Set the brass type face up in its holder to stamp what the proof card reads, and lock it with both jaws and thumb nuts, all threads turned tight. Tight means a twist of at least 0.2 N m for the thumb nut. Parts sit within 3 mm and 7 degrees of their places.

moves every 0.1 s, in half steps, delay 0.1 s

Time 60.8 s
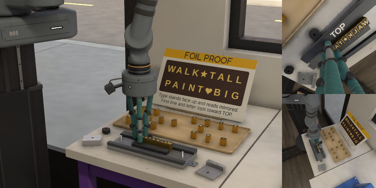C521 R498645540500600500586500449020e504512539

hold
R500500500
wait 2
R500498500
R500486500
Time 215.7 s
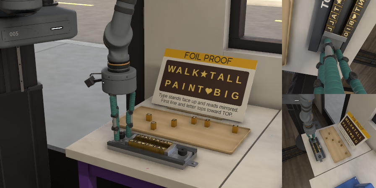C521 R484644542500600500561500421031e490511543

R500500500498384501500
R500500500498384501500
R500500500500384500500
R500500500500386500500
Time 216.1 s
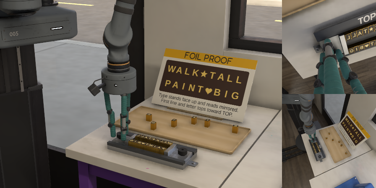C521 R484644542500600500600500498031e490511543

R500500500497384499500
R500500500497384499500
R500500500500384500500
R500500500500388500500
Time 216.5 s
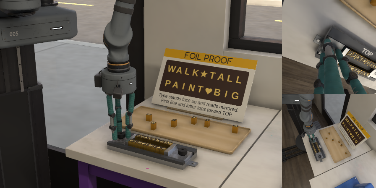C521 R484644542500600500565500576031e489511543

R502500499499424498500
R500498500499470498500
hold
R500500500
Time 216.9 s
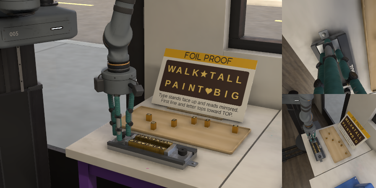C521 R484644542500600500513500599031e489511543

R500502500500504500489
R500500500501524502500
R500500500501552502500
R501500502500582500500
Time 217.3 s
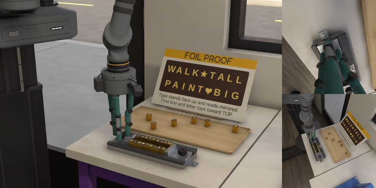C521 R484644542500600500521500598026e489511543

R501500502500604500500
R501500502500612500493
R501500502502616499504
R501500502502616499500
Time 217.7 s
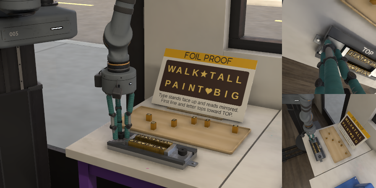C521 R484644542500600500581500559025e490511543

R501500502502616499500
R501500502502616499500
R501500502502616499500
R501500502502616499500
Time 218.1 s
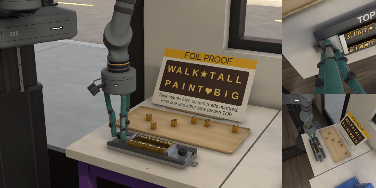C521 R484644542500600499597500474025e490511544

R500500500502616499500
R500500500502616499500
R500500500502616499500
R500500500502616499500
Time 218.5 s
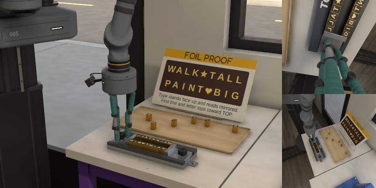C521 R484644542500600499541499409025e490511544

R500500500502616499500
R500500500502616499500
R500500500502616499500
R500500500502616499500
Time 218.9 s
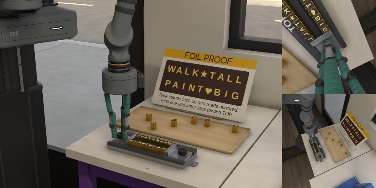C521 R484644542500600500455500411025e491511543

R500500500500616500500
R498500501500616500500
R498500501500616500500
R498500501500616500500
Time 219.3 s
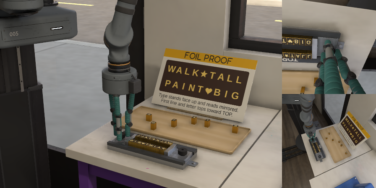C521 R484644542500600500402500479025e491511543

R498500501502616499500e508502498
R498500501502616499500
R499500503500612500500
R499500503500576500500
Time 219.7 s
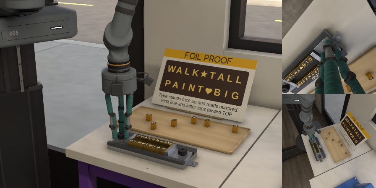C521 R484644542500600500422500563025e493511543

R499500503500528500500
hold
hold
R500500500500500500500
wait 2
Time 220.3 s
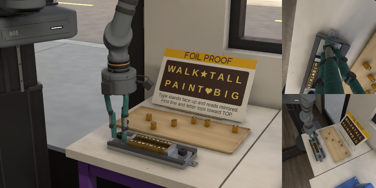C521 R484644542500600500448500585025e493512543

hold
R500500500500500500510
R500500500500500500506
hold
hold
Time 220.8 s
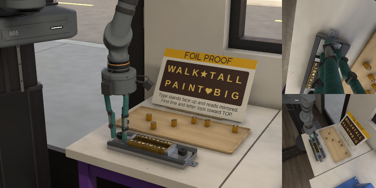C521 R484644542500600500448500585031e493512543

R500500500500492500500
R499500503500468500500
R499500503500438500500
R500500500500410500500
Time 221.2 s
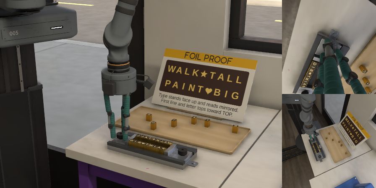C521 R484644542500600500434500575031e493512544

R500500500500394500500
R500500500498386501500
R500500500498384501500
R500500500500384500500
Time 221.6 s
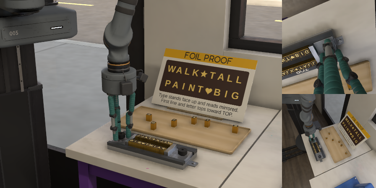C521 R484644542500600500400500503031e492511544

R500500500500386500500
R500500500500384500500
R500498500500384500500
R502498499500384500500
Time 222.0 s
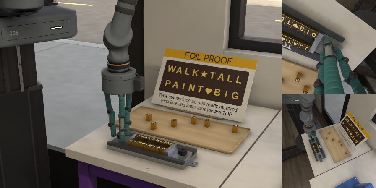C521 R484644542500600500434500425031e492511543

R500500500500384500500
R500500500499384498500
R500500500499384498500
R500500500498384501500
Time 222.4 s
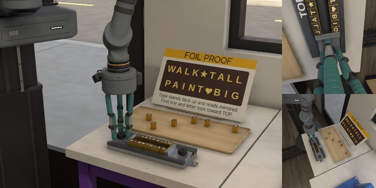C521 R484644542501600500517500401031e491511543

R500500500498384501500
R500500500498386501500
R500500500500386500500
R500500500500384500500
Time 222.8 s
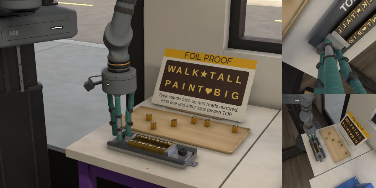C521 R484644542500600500587500451031e490511543

R500500500499384498500
R500500500499384498500
R500500500498384501500
R501500502498386501500
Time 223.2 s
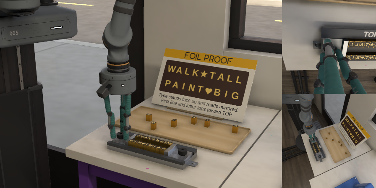C521 R484644542500600501593500537031e489511543

R501500502499386498500
R500500500499384498500
R499498498498394501500
R500500500498438501500
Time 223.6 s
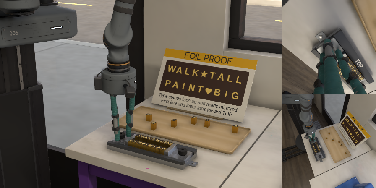C521 R484644542500600500531500595031e489511543

R501500502500480500500
R500500500
hold
hold
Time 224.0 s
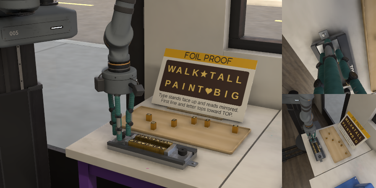C521 R484644542500600500514500599031e489511543

R500500500500506500489
R500500500500530500500
R500500500500558500500
R500500500500586500500
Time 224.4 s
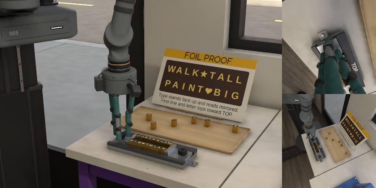C521 R484644542500600500530500596026e489511543

R501500502500606500500
R501500502502614499500
R501500502502616499494
R501500502500616500500
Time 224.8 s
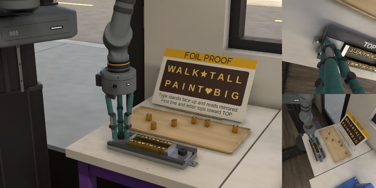C521 R484644542500600500589500545025e489511543

R501500502500616500500
R501500502502616499500
R501500502502616499500
R501500502502616499500
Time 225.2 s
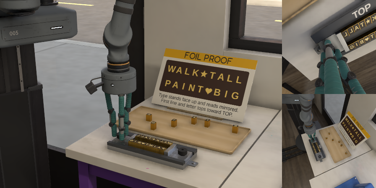C521 R484644542500600499591500459024e489511543

R501500502502616499500e511500499
R501500502502614499500
R500500500502614499500
R500500500502616499500
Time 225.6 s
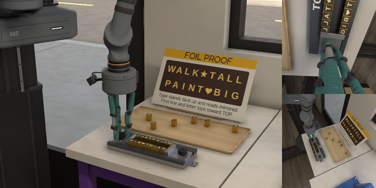C521 R484644542500600499526499403024e491511544

R500500500502616499500
R500500500502616499500
R500500500502616499500
R500500500502616499500
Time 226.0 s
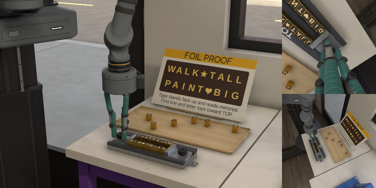C521 R484644542499600500441499419024e491511544

R500500500502616499500
R500500500500616500500
R498500501500616500500
R498500501500616500500
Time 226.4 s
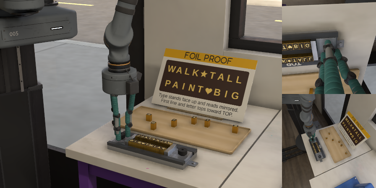C521 R484644542500600500400500494024e492511543

R498500501500616500500
R498500501502616499500
R498500501502608499500
R499500503500566500500
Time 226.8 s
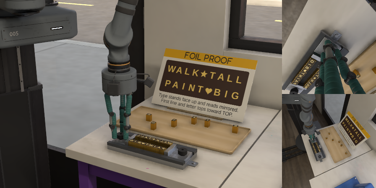C521 R484644542500600500432500573025e492511543

R499500503500524500500
hold
hold
R500500500500500500500
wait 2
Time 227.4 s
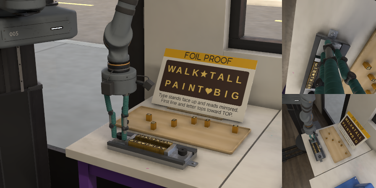C521 R484644542500600500448500586025e493512543

hold
R500500500500500500510
R500500500500500500506
hold
hold
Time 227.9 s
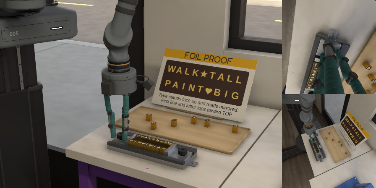C521 R484644542500600500448500586031e493512543

R500500500500498500500
R498500501500474500500
R499500503500446500500
R501500502500418500500
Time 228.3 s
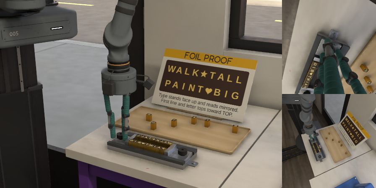C521 R484644542500600500437500578031e493512543

R500500500500396500500
R500500500498386501500
R500500500498384501500
R500500500500384500500
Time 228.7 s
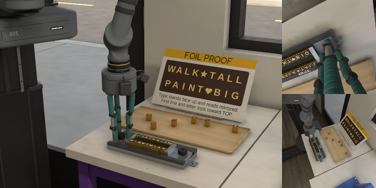C521 R484644542500600500400500510031e492511544

R500500500500386500500
R500500500500384500500
R500498500500384500500
R502498499500384500500
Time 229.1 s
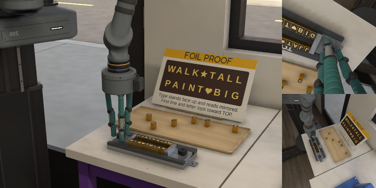C521 R484644542500600500430500429031e491511543

R500500500500384500500
R500500500499386498500
R500500500499384498500
R500500500498384501500
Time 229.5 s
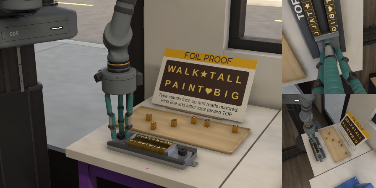C521 R484644542501600500510500401031e491511543

R500500500498384501500
R500500500500384500500
R500500500500384500500
R500500500498384501500
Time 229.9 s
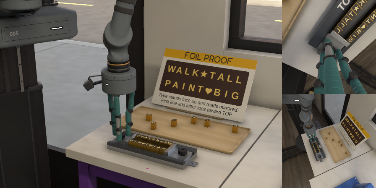C521 R484644542500600500584500446031e490511543

R500500500497384499500
R500500500499384498500
R500500500500386500500
R500500500498386501500
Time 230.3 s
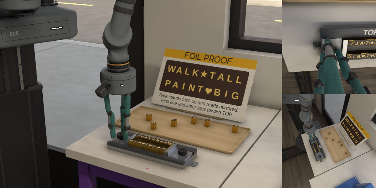C521 R484644542500600500595500531031e490511543

R500500500498384501500
R500500500499384498500
R502500499499388498500
R500500500498424501500
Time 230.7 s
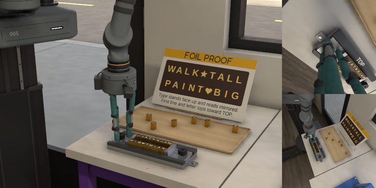C521 R484644542500600500537499593031e489511543

R501500502500470500500
hold
hold
R499498498500530500489
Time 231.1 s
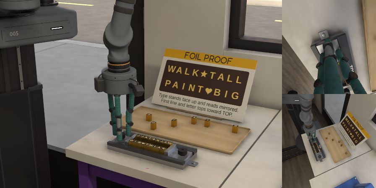C521 R484644542500600500513500599031e489511543

R499500498500562500500
R500500500500588500500
R500500500501606502500
R501500502501614502500
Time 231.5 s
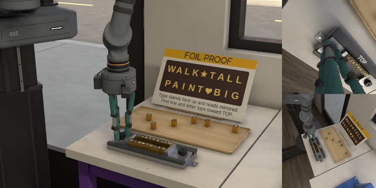C521 R484644542500600500561500579025e489511543

R501500502500616500500
R501500502500616500493
R501500502502616499504
R500500500502616499500
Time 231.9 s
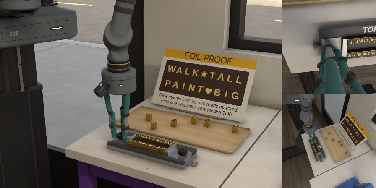C521 R484644542500600500600500503024e490511543

R500500500502616499500
R500500500502616499500
R500500500502616499500
R500500500502616499500
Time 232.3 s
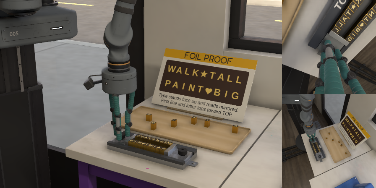C521 R484644542500600499566500425024e490511544

R500500500502616499500
R500500500502616499500
R500500500502616499500
R498500501502616499500
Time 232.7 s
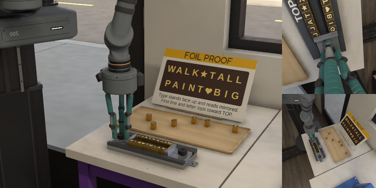C521 R484644542499600499482499402024e490511544

R498500501502610499500
R500500500500490500500
hold
hold
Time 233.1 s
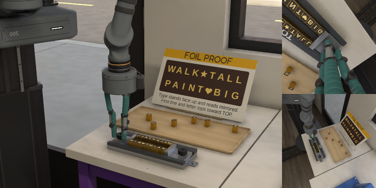C521 R484644542499600500454500411024e491511543

hold
hold
R500500500500502500490
R500500500502508499500
R500500500502518499500
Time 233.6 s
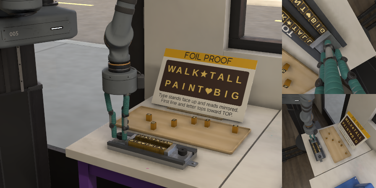C521 R484644542500600500455500411024e491511543

R500500500500526500500
R500500500500530500500
R500500500500530500500
R500500500500522500500
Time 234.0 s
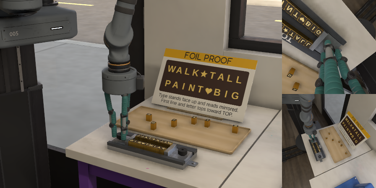C521 R484644542500600500439500421024e491511543

R500500500500514500500
R501500502500512500500
R501500502500514500500
R500500500500512500500
